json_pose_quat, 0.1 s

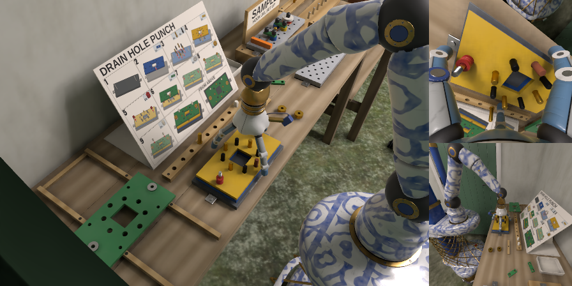R 449 -31 24, 0 0 -100, 0 100 0, 142, tips 0 -90 142, 78 46 142, -78 46 142. Base. Camera 166 562 768, 37 -56 -75, -82 -57 2
{"arm": {"position": [0.449, -0.031, 0.024], "rotation": [0.002, 0.001, -1.000, 0.002], "gripper": 0.142, "thumb": [0.000, -0.090, 0.142], "index": [0.078, 0.046, 0.142], "middle": [-0.078, 0.046, 0.142]}, "base": [0.000, 0.000, 0.000]}

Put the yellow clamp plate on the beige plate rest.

{"arm": {"position": [0.449, -0.031, 0.020], "rotation": [0.000, 0.001, -1.000, 0.002], "index": [0.078, 0.045, 0.141], "middle": [-0.079, 0.046, 0.141]}}
